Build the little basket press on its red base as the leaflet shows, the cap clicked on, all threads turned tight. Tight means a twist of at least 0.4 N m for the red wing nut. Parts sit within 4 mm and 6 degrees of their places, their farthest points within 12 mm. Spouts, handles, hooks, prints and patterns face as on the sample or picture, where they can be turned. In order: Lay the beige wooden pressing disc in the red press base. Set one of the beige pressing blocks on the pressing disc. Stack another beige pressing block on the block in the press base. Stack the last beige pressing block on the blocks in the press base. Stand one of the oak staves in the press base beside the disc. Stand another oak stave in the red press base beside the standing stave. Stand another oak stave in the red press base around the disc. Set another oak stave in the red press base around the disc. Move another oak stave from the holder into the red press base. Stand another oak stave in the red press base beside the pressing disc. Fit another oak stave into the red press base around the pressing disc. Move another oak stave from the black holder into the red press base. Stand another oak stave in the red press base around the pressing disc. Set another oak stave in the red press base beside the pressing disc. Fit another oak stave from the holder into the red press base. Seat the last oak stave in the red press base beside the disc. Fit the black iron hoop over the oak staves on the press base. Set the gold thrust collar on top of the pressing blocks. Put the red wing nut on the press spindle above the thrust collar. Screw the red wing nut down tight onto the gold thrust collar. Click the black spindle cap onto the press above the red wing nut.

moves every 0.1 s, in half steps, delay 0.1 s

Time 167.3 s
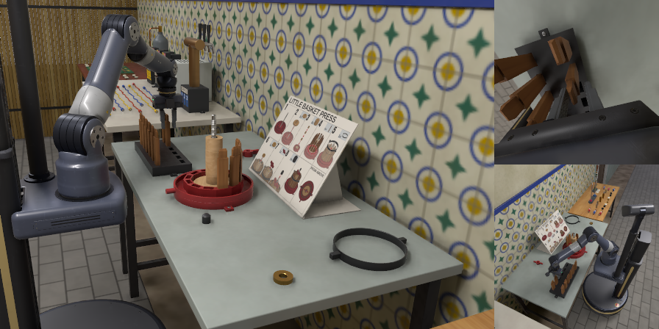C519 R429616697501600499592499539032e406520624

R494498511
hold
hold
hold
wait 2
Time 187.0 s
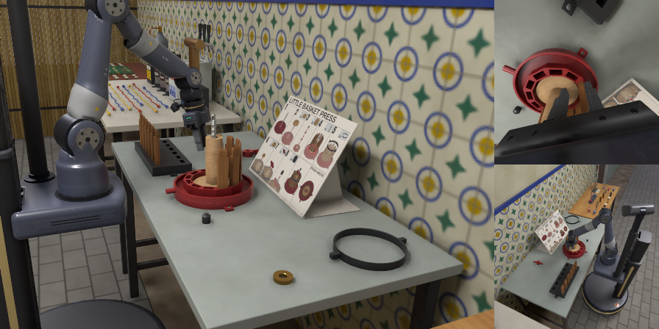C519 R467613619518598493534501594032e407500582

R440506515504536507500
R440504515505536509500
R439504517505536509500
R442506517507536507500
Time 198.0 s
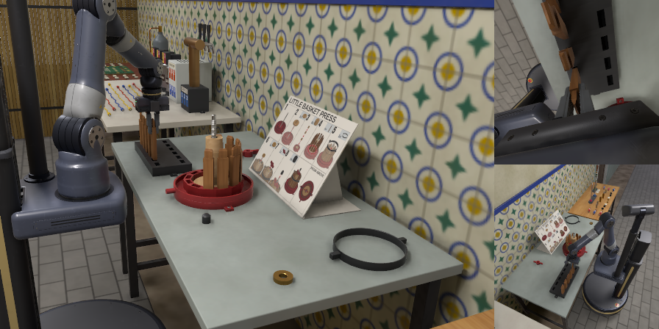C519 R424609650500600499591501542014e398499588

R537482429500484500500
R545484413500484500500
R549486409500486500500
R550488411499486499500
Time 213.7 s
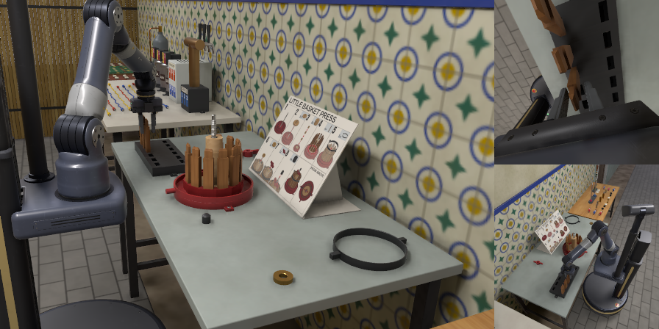C519 R412616677500600499592500540032e397508609

R499500501
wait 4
R501498499
R503496497
hold
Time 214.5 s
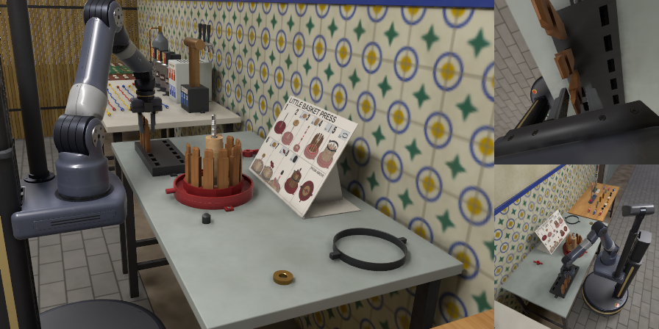C519 R412616677500600499592500540032e397508609

R500498497
hold
hold
R497500497
R497500497500500500475
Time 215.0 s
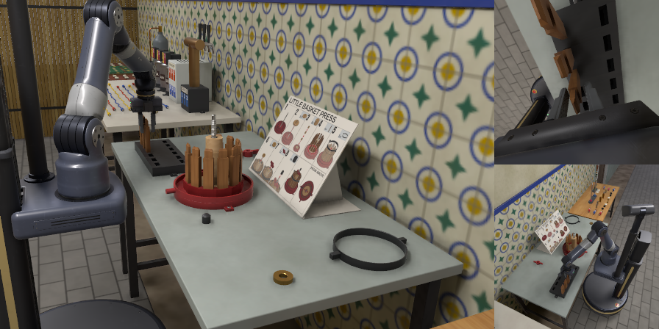C519 R412616677500600499592500540032e397508609

hold
hold
hold
hold
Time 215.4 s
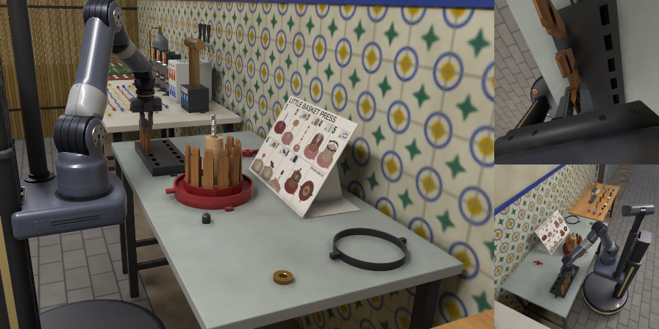C519 R412616677500600499592500540013e397508609

hold
R500496497
R500484497
R500470497
R500464497500502500500
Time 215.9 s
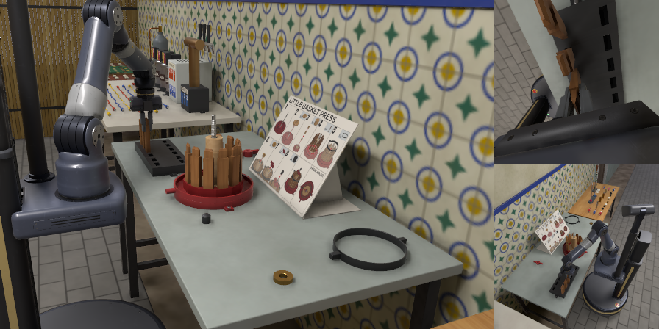C519 R412614677500600499592500540013e397508609

R504466493500504500500
R516472471500508500500
R531476446500514500500
R544478425500516500500
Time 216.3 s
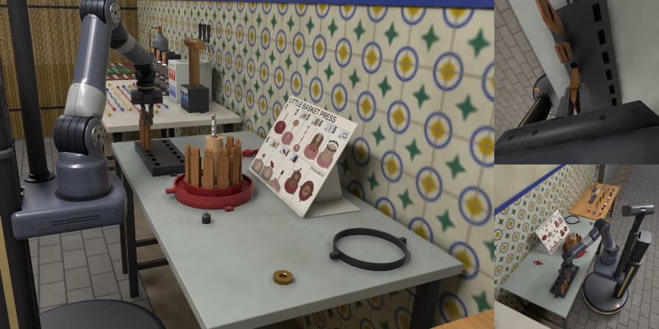C519 R416607671500600499594500533013e397504601

R553484414500514500500
R555490409500514500500
R555494407500516500500
R555496407499516499500
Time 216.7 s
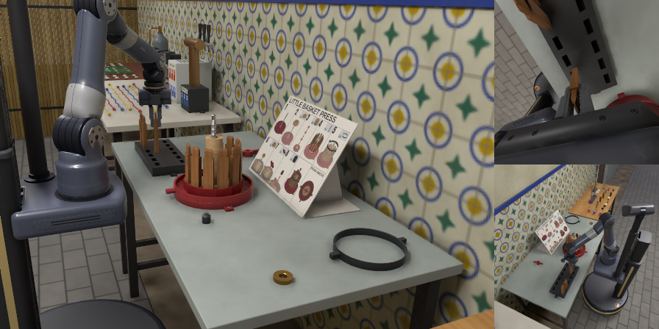C519 R427605651499600500597501522013e398499587

R555496407499514499500
R555494407499514499500
R555492407499516499500
R555490409499516499500
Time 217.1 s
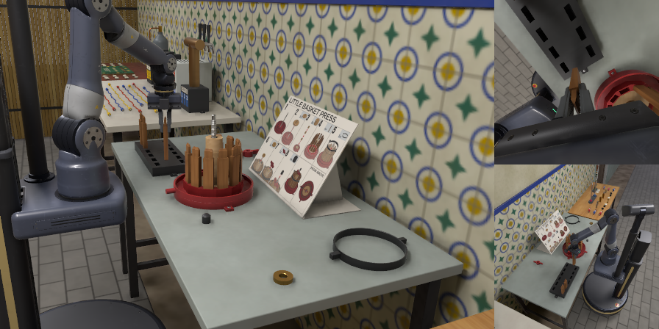C519 R439603631500600500599500511013e397497576

R555488409500514500500
R556486408499514501500
R556488408497514500500
R556492414499514499500
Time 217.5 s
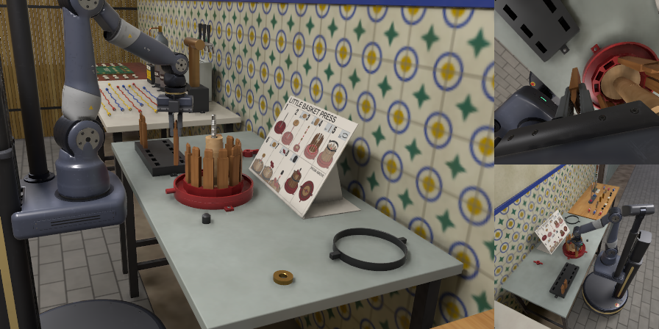C519 R451601611499600500600501500013e395496569

R553496422499514499500
R540502440499512499500
R526508461499512499500
R515512481
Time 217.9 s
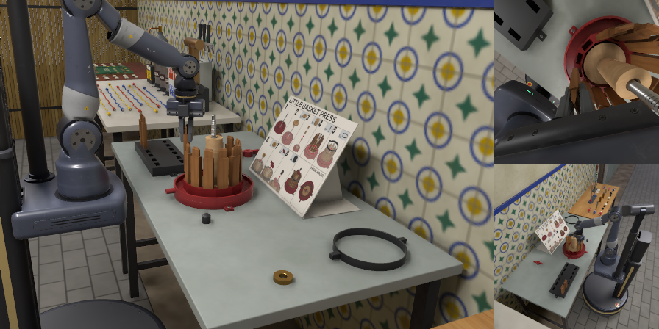C519 R460601598500600500599500490013e396496568

R506516494
hold
R500504500
hold
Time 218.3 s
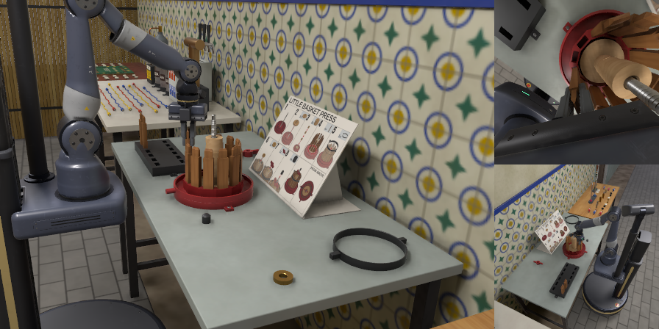C519 R461604597500600499599500489013e398496568

hold
R499498499
hold
R499500499
R497504503500502500500
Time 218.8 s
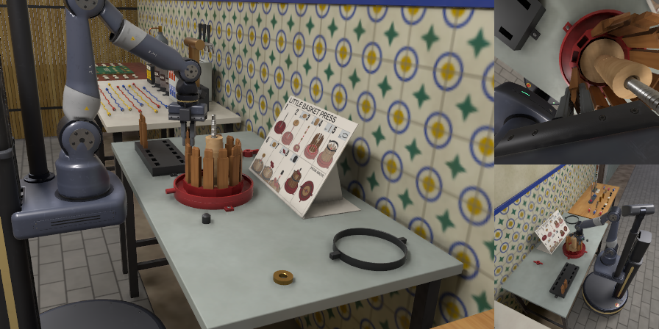C519 R460604597500600499599500489013e398496568

R497510503
R497516500
R499524499
R500534500
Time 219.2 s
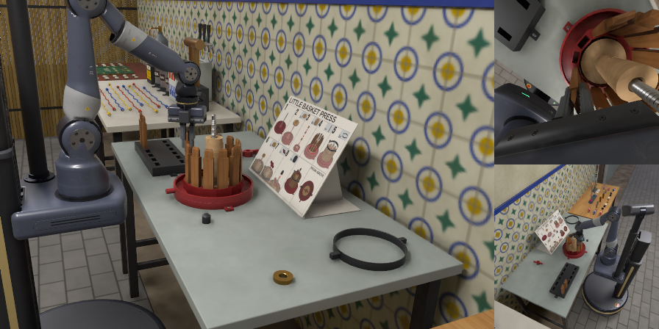C519 R460607598500600499599500488013e400496569

R500538500
R500534500
R499522499
R499512499
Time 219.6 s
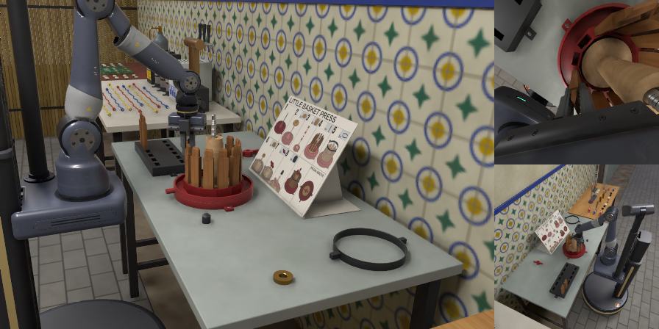C519 R460613598500600499599500488013e403497571

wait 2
R499506499
R499500499501500501519
R499498499
R501498499500500500500
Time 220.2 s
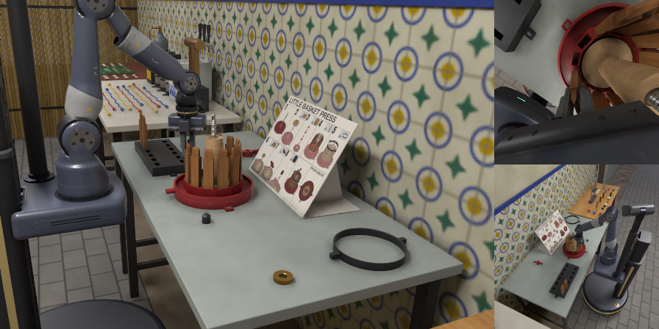C519 R460613598499600499599501488022e403497571

hold
R500498503
R501498516
R502500534
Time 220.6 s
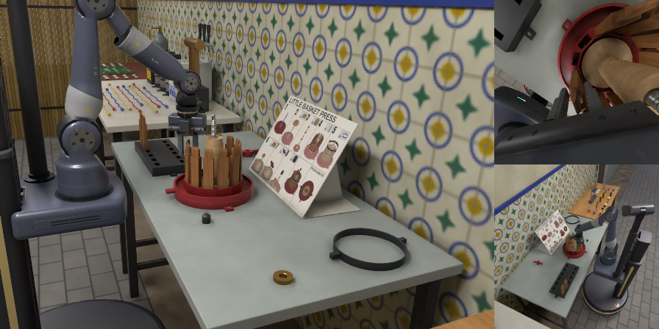C519 R460612599500600499599500488032e403497572

R496500559500494500500
R484500576500488500500
R462500585500486500500
R445500588501484501500
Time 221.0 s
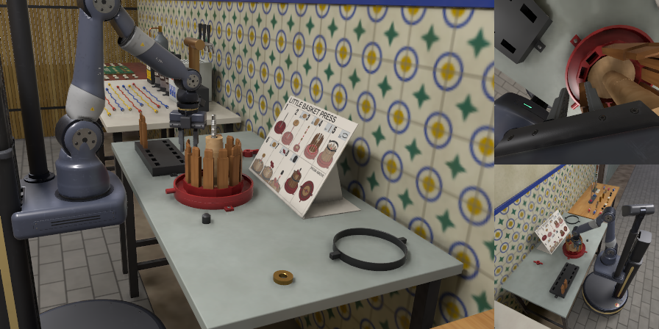C519 R458613612500600499600500494032e405498577

R437500588501482501500
R434504585501482501500
R436506586503482500500
R437504588503482500500
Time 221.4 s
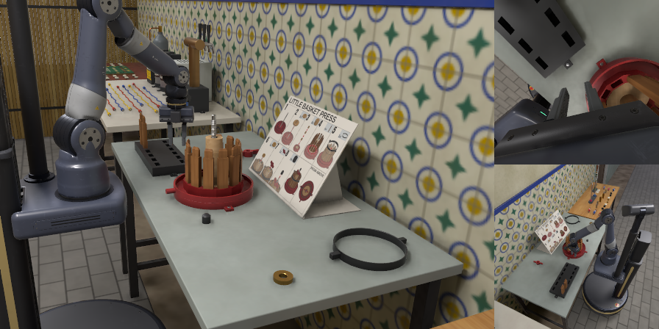C519 R444613632500600498600500507032e403499584

R437504588501484501500
R438506589501484501500
R437506588501482501500
R436504586500482500500
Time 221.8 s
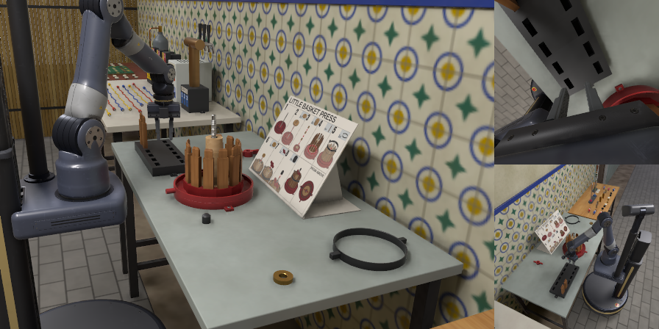C519 R430615651500600499598500520032e402502595

R437504585500482500500
R438506586501482501500
R443504588503484500500
R448502585503484500500
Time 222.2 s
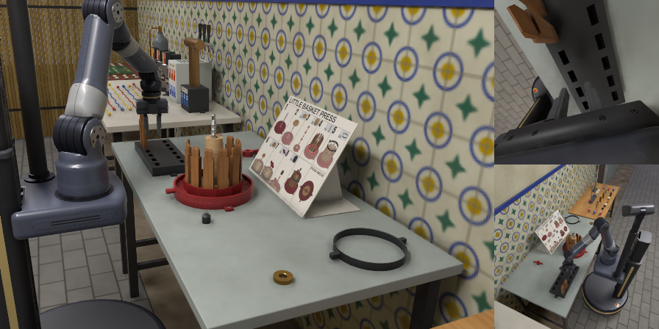C519 R418616668500600498595500532032e399506604

R459500575501488501500
R472500563
R480500546
R488500528
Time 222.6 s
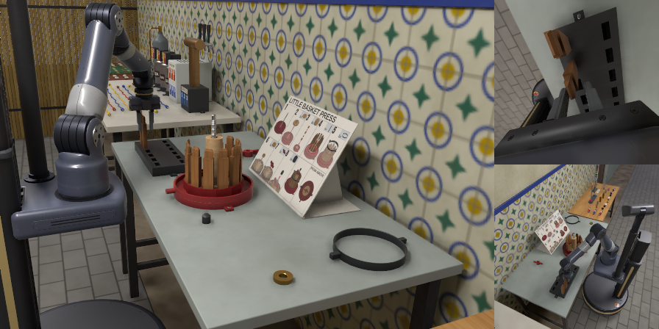C519 R409616685500600499592500539032e396512615

R494498511
hold
hold
hold
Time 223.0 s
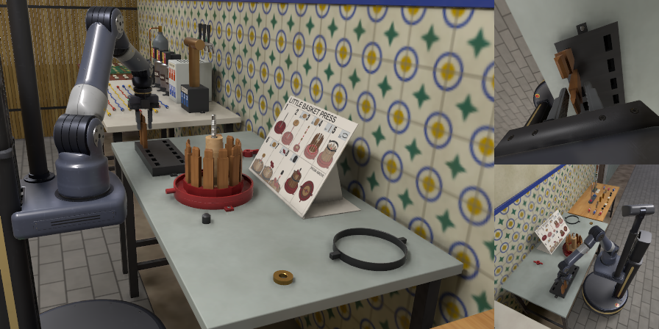C519 R407616689500600499592500539032e396514618

hold
R499498499500500500475
hold
hold
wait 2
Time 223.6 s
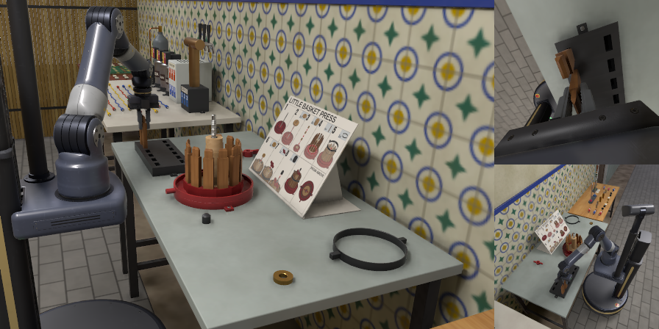C519 R407616689500600499592500539014e396514618

hold
R500496497
R500484497
R501470499
R501466499
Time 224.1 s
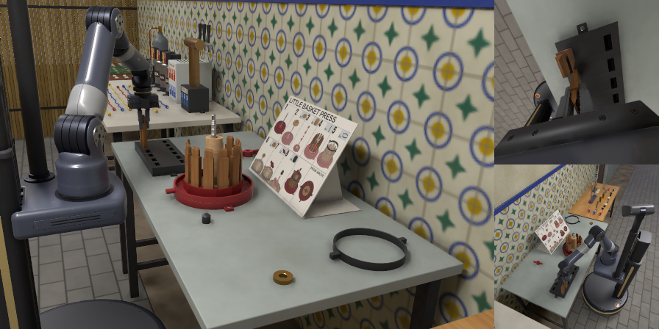C519 R407614689500600499592500539013e396513616

R503468494500504500500
R513472479500514500500
R528478460500524500500
R544482436500528500500
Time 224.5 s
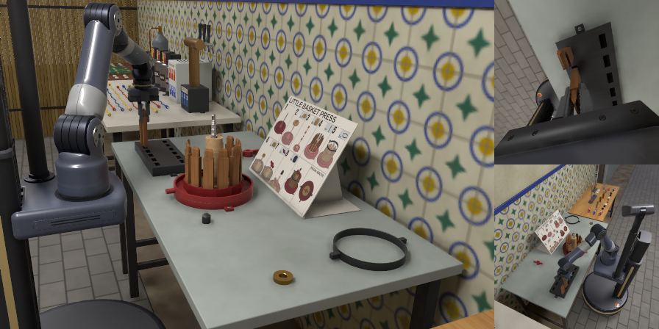C519 R409608686500600499595500532013e396509611

R556482419500530500500
R560486412500528500500
R559492411500526500500
R560496412499528499500
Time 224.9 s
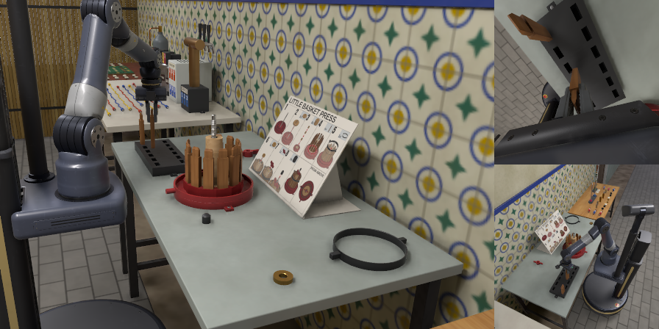C519 R421605669500600499599501511013e399503597

R562496411499528499500
R562496411500528500500
R562496411500528500500
R560496412499528499500
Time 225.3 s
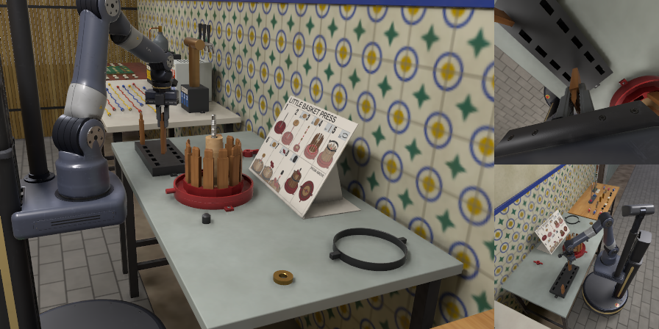C519 R435604650499600500599501489013e401499586

R562492411499528499500
R562490411499528499500
R562490411499528499500
R562490414500526500500
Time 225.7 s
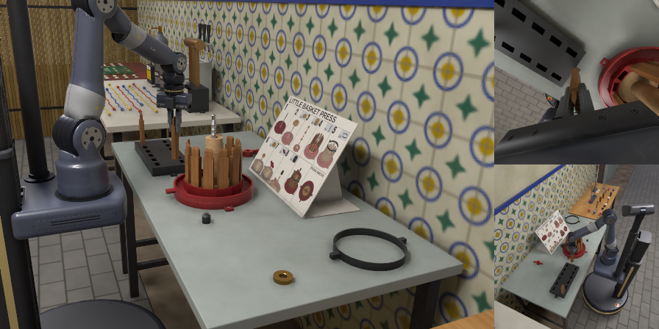C519 R448603631500600500595500468013e400497577

R562490414500526500500
R560494418497528500500
R553496425497528500500
R535500450499524499500
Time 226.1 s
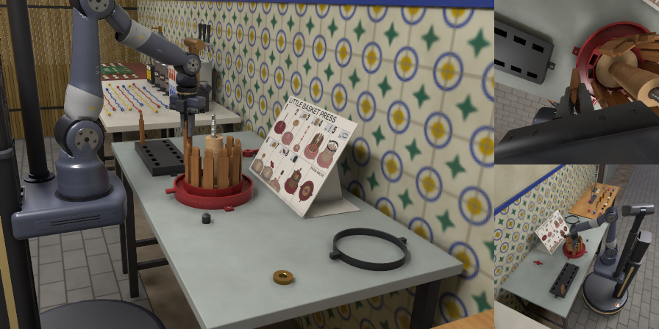C519 R461601613499600500586501449013e402497573

R519504476499516499500
R509510492499508499500
R501514499500504500500
R500510500
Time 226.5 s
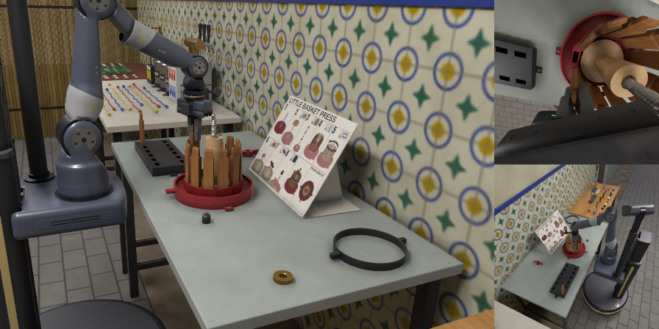C519 R465603607499600499580500440013e404497573

R500504500
hold
hold
hold
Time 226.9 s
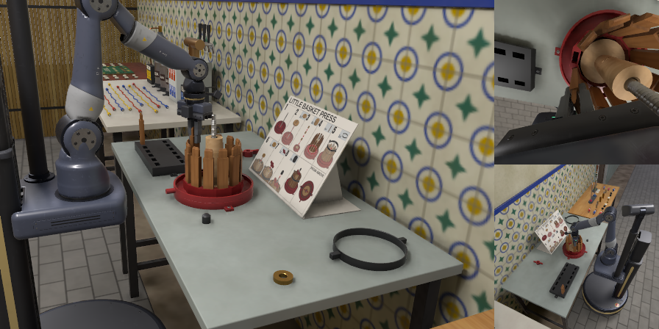C519 R464604608499600499580500440013e404497573

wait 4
R497502503
R494506503
R496512501
R499518499
R501530499
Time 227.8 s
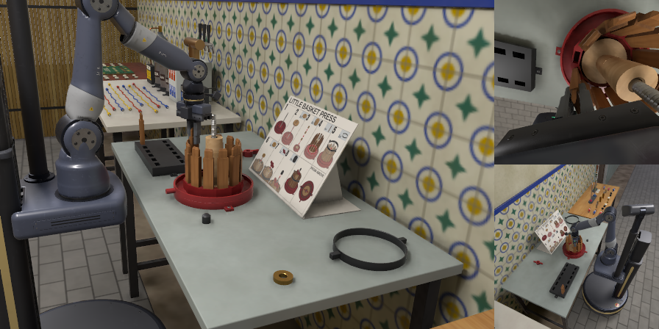C519 R464606608500600499580500440013e405498574

R500540500
R499538499
R499528499
R499514499
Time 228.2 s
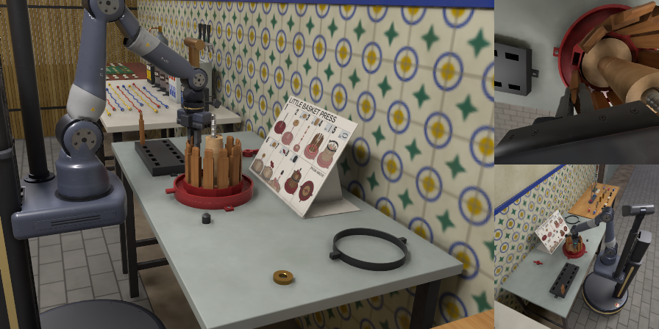C519 R464612608500600499580500440013e409499576

R497514500
hold
hold
R499506499
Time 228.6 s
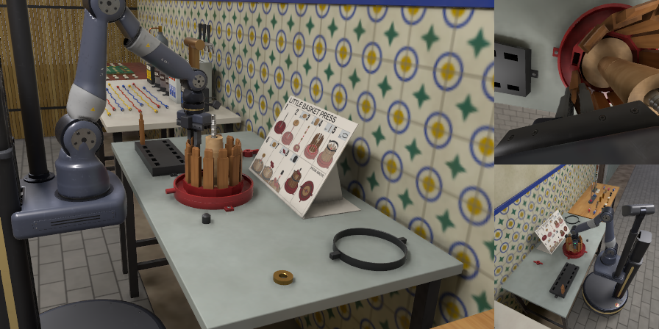C519 R464612608500600499580500440013e408499576

R500500500500500500519
hold
hold
R499498499
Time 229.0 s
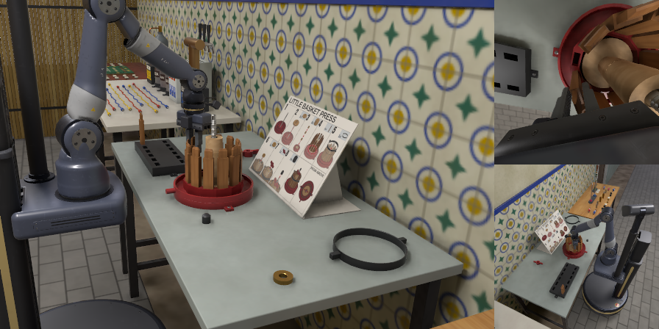C519 R464613608500600499580499440032e408499576

R500498500
R510498513
R519500523
R519500523500498500500
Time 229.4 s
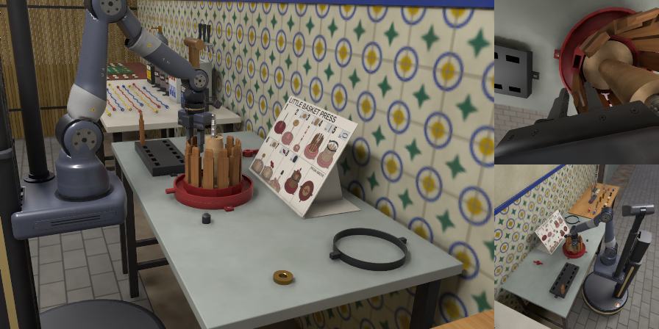C519 R465612610500600499580499440032e409499577

R514498523500494500500
R501496527501484499500
R488494534501472499500
R472488557500466500500
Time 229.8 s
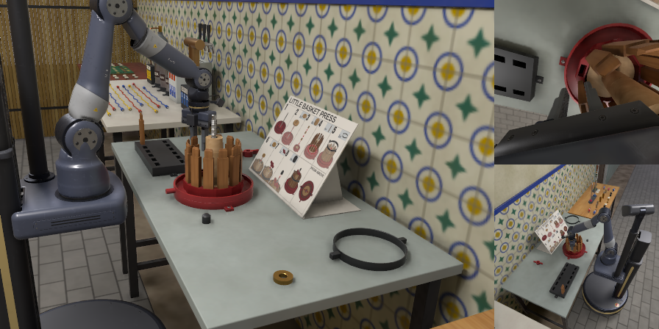C519 R467612616500600499585499447032e412500580

R454486579501466501500
R440492588501468501500
R431498585500470500500
R427504580500470500500
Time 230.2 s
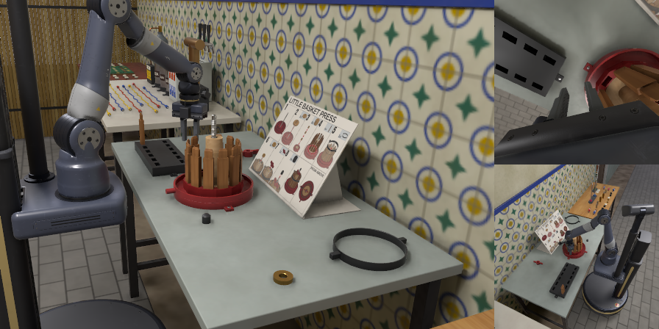C519 R454610636500600499596499473032e408501586

R422508577501472501500
R423510576501472501500
R425508577501472501500
R424508580501472501500
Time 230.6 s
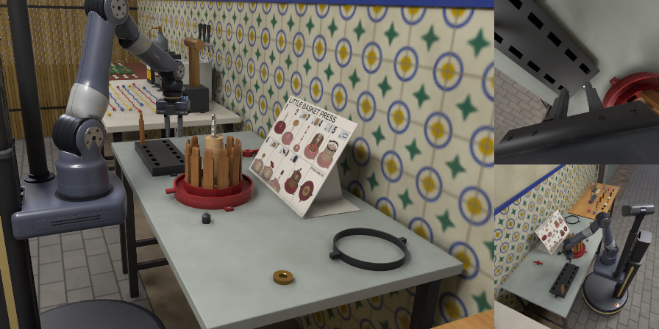C519 R438612653500600499600500495032e404502594

R427508580501472501500
R429508582501472501500
R429508582501474501500
R429508582501474501500
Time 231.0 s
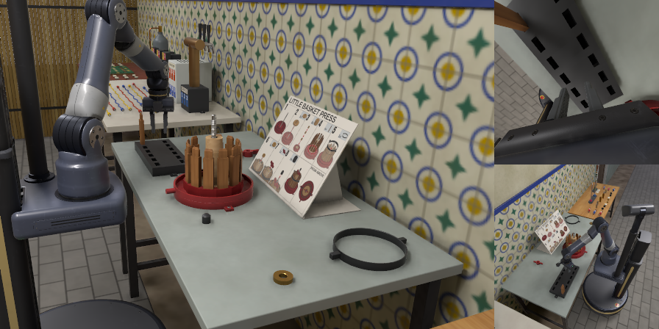C519 R422614671500600499599500516032e401507605

R429508582501472501500
R434508585503472500500
R443506585503474500500
R456504575500482500500
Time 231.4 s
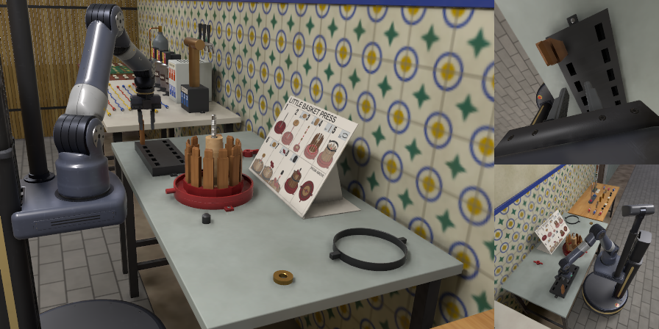C519 R409616688501600499594500534032e397512615

R467502564500490500500
R479500548
R489498529
R495498513
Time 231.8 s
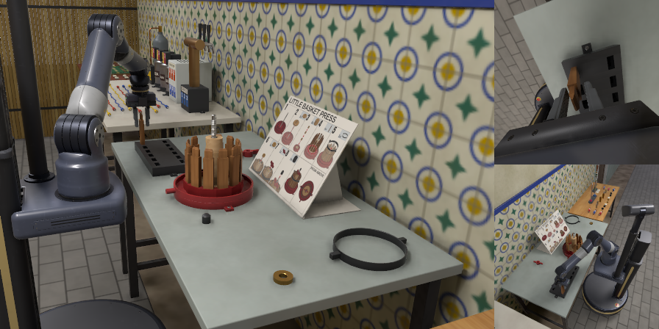C519 R402617701501600499592500540032e394520626

R499498501
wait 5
R501498499
hold
hold
hold
